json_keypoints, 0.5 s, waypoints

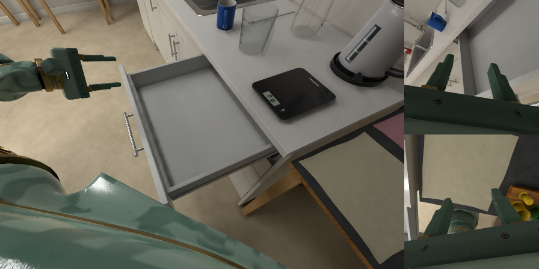R 423 -336 1072, 2 0 -100, -25 -97 0, 61. L 397 417 1014, 83 -41 -39, -51 -25 -82, 55. Base. Head 25 58. Camera 143 29 1322, 48 22 -85, 42 -91 0
{"right": {"points": [420.7, -336.0, 1192.5, 432.7, -297.0, 1072.6, 412.4, -375.3, 1072.4]}, "left": {"points": [297.7, 465.6, 1060.7, 377.8, 407.2, 983.4, 415.9, 426.1, 1044.9]}, "base": [0.0, 0.0, 0.000], "head": [0.435, 1.013]}

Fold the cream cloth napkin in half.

{"right": {"points": [420.6, -336.3, 1191.7, 432.6, -297.4, 1071.8, 412.3, -375.8, 1071.7]}, "left": {"points": [356.6, 429.9, 1036.5, 435.5, 350.8, 978.8, 472.5, 414.8, 990.2]}, "base": [0.2, -0.1, -0.001]}
